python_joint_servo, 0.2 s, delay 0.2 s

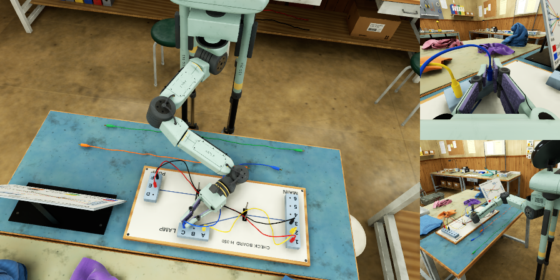R joints 28 92 -109 99 10 -107 -68, 894 18 871, 78 -62 -8, -62 -78 -1, 10. Torso joints 592. Base. Camera 1247 90 1860, -58 -3 -82, -14 99 5
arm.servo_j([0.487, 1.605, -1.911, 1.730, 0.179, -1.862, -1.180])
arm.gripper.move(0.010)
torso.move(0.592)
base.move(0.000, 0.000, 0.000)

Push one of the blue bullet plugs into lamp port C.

arm.servo_j([0.498, 1.614, -1.890, 1.745, 0.204, -1.855, -1.195])
arm.gripper.move(0.000)
